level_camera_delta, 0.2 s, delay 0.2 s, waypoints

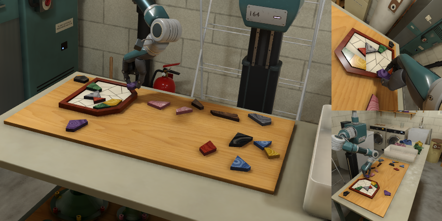R -63 582 1412, 1 100 1, -80 0 61, 12, tips 15 29 124, 15 67 125, 7 44 68, -10 41 61, -21 40 55. Base. Camera 656, 3 43 90, 100 -7 0

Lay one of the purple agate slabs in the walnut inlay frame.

R482500492499450500488t500503499i501496499m500500501r500500500l501500500 B500500500
